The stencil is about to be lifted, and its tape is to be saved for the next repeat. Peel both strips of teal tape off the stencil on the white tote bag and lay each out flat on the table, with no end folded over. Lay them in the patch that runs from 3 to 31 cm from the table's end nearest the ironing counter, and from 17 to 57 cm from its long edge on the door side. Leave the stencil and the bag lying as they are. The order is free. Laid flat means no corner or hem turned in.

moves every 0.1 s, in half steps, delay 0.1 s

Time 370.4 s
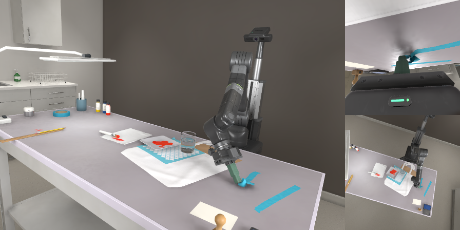C514 R570610448537575445584500555000e582498538

R494480513500498500500
R495472515502496501500
R494460519507492504500
R494450521512490510500
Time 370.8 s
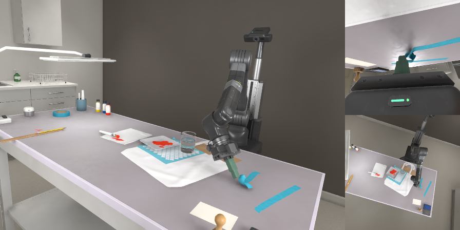C514 R569606451537575446583500556000e583496540

R496450520512490510500
R497458518508492507500
R498476512505496504500
R501490504
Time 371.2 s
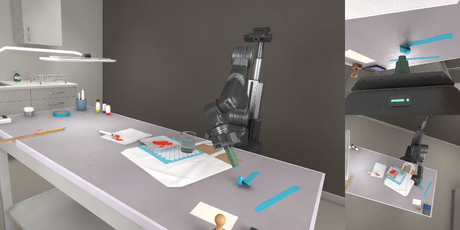C514 R567595455536581454579500562000e586491546

hold
hold
hold
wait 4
R507500498505494506540
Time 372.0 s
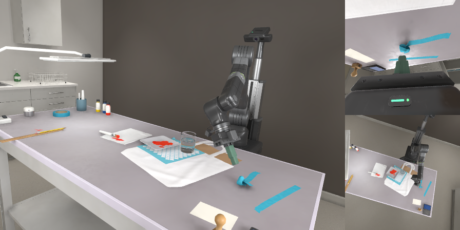C514 R567595455536582455578500562000e586491546

R512502493509490511540
R517504491514486517540
R519506491515484519540
R518506489514482521540
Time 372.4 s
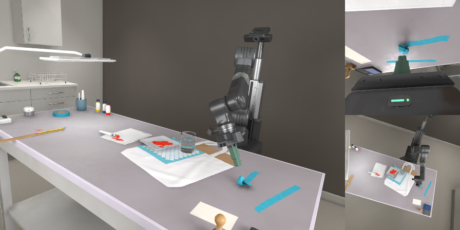C514 R571596453531589466572502569021e590493542

R518506489514482521539
R519504487514484521500
R518504489515484519500
R518504489517482520500
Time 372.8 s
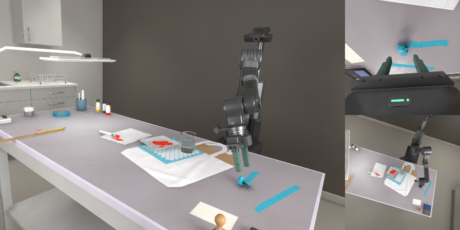C514 R574598450520596480562503578060e595496536

R518502489516482522500
R518502489514482521500
R516502490513484519500
R513508491514486517500
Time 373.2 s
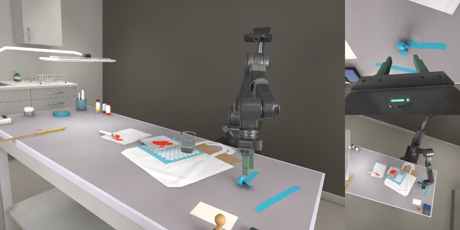C514 R578598447507600494551502586060e600500530

R513514491512486516500
R510526495507490511500
R504536499
R499536504
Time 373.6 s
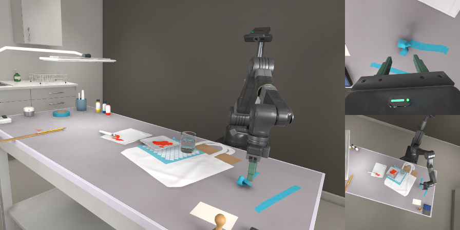C514 R580604445500600500545500590060e603505525

R499530504500500500500
R499524502
R499522502
R499520504
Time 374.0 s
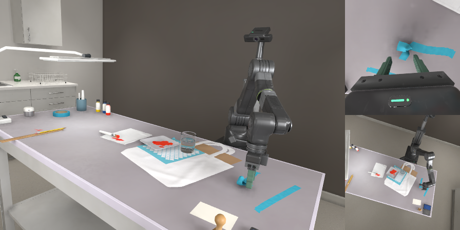C514 R580610445500600501544500590060e603507523

R499516502
R499510502
hold
hold
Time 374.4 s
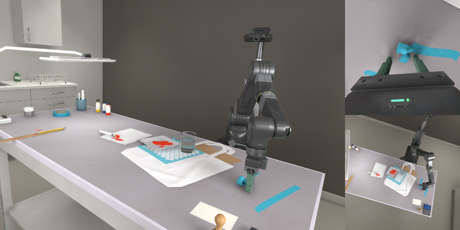C514 R580613445500600500545500590060e603508522

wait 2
R498498501500510500500
R496496501500520500500
R494496500500526500500
R494498500500530500500
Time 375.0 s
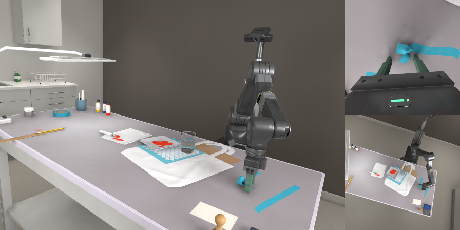C514 R579613445500600501551500586060e602508522

R492498500500532500500
R492498500498532499500
R492498500498532499500
R492498500500532500500
